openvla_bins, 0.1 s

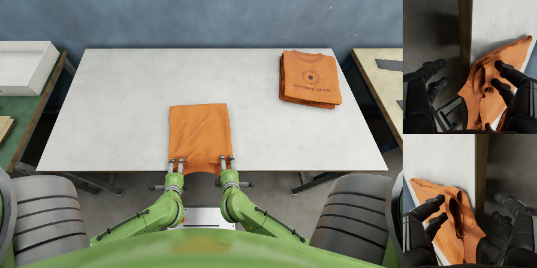R 103 145 798, 0 -31 95, 0 95 31, 81, tips 18 -48 146, 18 49 147, -18 48 147, -18 -48 147. L -99 155 794, 0 -31 95, 0 -95 -31, 80, tips 18 48 147, 18 -48 147, -18 -48 147, -18 48 147. Base. Head 0 63. Camera 773, 0 -45 -89

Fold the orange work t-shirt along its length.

128 128 129 128 128 128 164 128 128 128 128 128 128 128 128 128 128 128 128 128 128 128 128 128 128 163 128 128 128 128 128 128 128 128 128 128 128 128 128 128 128 128 128
